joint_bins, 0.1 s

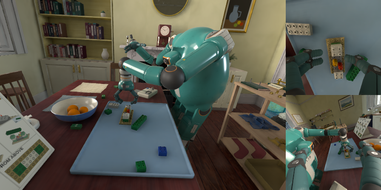R joints 18 49 19 115 130 -79 58, 352 -217 375, 8 99 -11, 95 -11 -28, 126, tips 0 -75 146, 12 74 147, -12 74 147. L joints 63 36 -57 94 66 -95 41, 447 102 73, -2 0 -100, -92 38 2, 49, tips 0 34 131, 12 -32 131, -12 -32 131. Torso joints 483. Base. Camera 526 843 427, -22 -90 -37, -98 21 5

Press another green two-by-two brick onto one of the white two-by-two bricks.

128 128 128 128 128 128 128 255 128 128 128 128 128 128 128 128 128 130 128 126 125 129 129 113 99 128 128 128 128 128 128 128 128 128 128 128 128 128
